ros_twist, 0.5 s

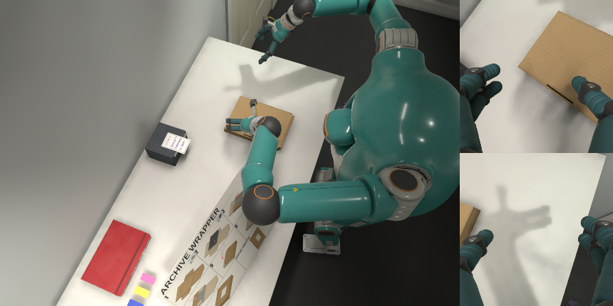R 433 -401 137, 55 9 -83, 17 -99 0, 105, tips 0 -62 145, 12 60 147, -12 60 147. L 449 -63 128, 38 -49 -78, -91 -35 -22, 86, tips 0 52 146, 12 -50 147, -12 -50 146. Base. Camera 367 592 1239, 9 -43 -90, -99 -17 -2

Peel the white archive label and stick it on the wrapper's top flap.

right_twist: {linear: {x: 0.000, y: 0.000, z: 0.000}, angular: {x: 0.00, y: 0.00, z: 0.00}}
right_gripper: {position: 0.106}
right_thumb: {thumb_x: 0.000, thumb_y: 0.000, thumb_z: 0.000}
right_index: {index_x: 0.000, index_y: 0.000, index_z: 0.000}
right_middle: {middle_x: 0.000, middle_y: 0.000, middle_z: 0.000}
left_twist: {linear: {x: 0.000, y: 0.000, z: 0.000}, angular: {x: 0.00, y: 0.00, z: 0.00}}
left_gripper: {position: 0.126}
left_thumb: {thumb_x: 0.000, thumb_y: 0.045, thumb_z: -0.001}
left_index: {index_x: 0.000, index_y: -0.043, index_z: 0.000}
left_middle: {middle_x: 0.000, middle_y: -0.042, middle_z: 0.000}
cmd_vel: {linear: {x: 0.001, y: 0.000}, angular: {z: 0.000}}
